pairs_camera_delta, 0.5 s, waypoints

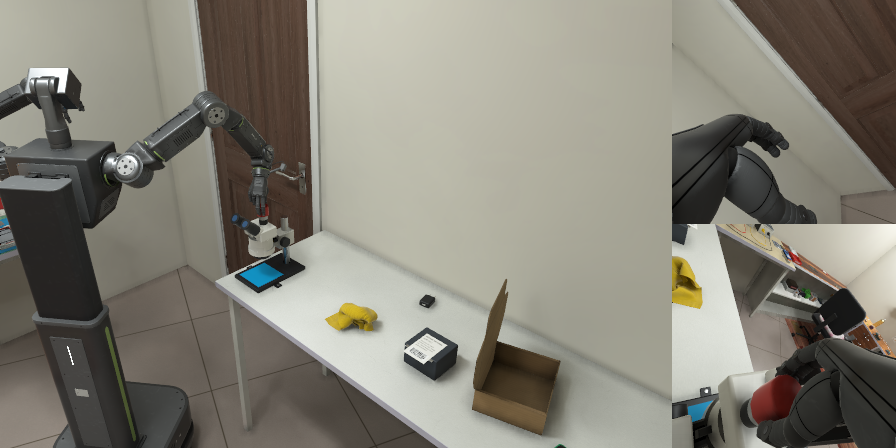R -265 -53 1948, -1 88 47, -8 47 -88, 42, tips 12 11 105, 20 65 105, 5 66 105, -8 36 47, -18 35 43. L -1016 -427 2092, 11 68 73, -28 72 -63, 64, tips 12 -1 105, 20 -78 105, 5 -78 106, -8 -33 55, -18 -33 49. Base. Camera 1156, 0 -88 -47

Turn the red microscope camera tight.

R: position x=-1 y=-1 z=+0 rotation rx=+0.2 ry=-57.9 rz=-31.1 grip=+10 thumb thumb_x=-1 thumb_y=-5 thumb_z=+0 index index_x=+0 index_y=+6 index_z=+0 middle middle_x=+0 middle_y=+5 middle_z=+0 ring ring_x=+0 ring_y=-1 ring_z=+6 little little_x=+0 little_y=-2 little_z=+7 | L: position x=-1 y=+0 z=-1 grip=+1 thumb thumb_x=+0 thumb_y=+0 thumb_z=+0 index index_x=+0 index_y=+0 index_z=+0 middle middle_x=+0 middle_y=+0 middle_z=+0 little little_x=+0 little_y=+0 little_z=+0 | base forward=+0 left=+0 turn_left=+0.0
